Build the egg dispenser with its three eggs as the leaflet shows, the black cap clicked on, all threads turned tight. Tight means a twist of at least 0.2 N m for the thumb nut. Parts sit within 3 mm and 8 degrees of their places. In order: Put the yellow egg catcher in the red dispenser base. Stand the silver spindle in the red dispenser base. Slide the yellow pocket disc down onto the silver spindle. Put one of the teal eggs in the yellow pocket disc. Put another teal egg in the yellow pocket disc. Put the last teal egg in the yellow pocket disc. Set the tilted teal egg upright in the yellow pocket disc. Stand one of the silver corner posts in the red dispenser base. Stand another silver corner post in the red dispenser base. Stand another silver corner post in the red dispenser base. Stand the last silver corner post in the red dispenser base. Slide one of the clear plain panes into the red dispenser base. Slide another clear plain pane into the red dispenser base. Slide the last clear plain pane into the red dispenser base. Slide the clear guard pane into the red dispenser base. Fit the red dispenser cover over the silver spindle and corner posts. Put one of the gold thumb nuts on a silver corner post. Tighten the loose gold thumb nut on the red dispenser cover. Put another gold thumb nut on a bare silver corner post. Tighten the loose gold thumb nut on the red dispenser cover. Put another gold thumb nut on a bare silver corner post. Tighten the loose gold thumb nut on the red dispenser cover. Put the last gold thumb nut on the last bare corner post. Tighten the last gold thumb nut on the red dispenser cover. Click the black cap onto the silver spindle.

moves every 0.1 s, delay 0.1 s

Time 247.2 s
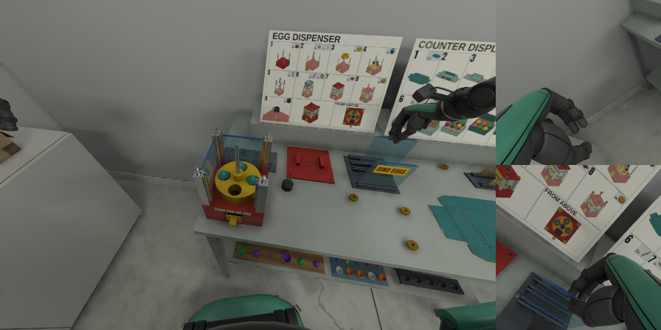C548 R610583352499600498513502599000t515541624i523554625m506554625r490543556l478542551e627532246 L381551314501600500486500401019t515470624i523436625m506436626r490460566l478461560e373526210 E494541

R482477498500491501500
R468477497501483500500
R459477496501479500500
R457478495501478501500
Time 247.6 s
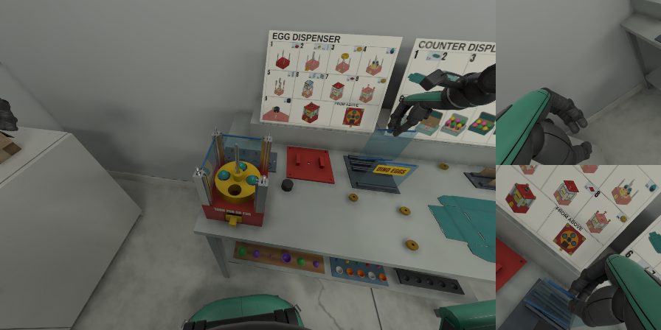C548 R603575352499600498501502600000t515541624i523554625m506554625r490543556l478542551e627531247 L381551314501600500486500401019t515470624i523436625m506436626r490460566l478461560e373526210 E494541

R456478495500478501500
R456478495501478501500
R456478494501478501500
R457478492500478502500
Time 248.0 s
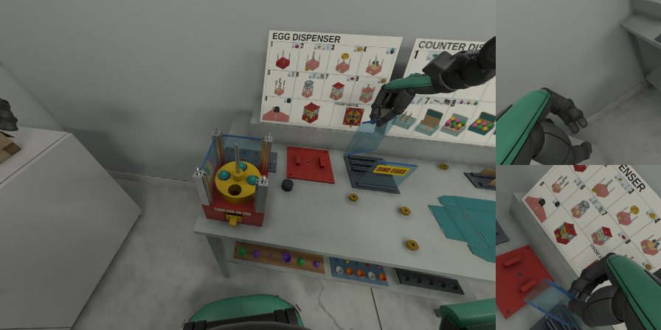C548 R584566350498600499469501595000t515541624i523554625m506554625r490543556l478542551e626530251 L381551314501600500486500401019t515470624i523436625m506436626r490460566l478461560e373526210 E494541

R457479491500479502500
R457480489501480501500t502520492e495492515 Le501500500
R457480487501480501500e494491516
R457480485501481501500e494492517
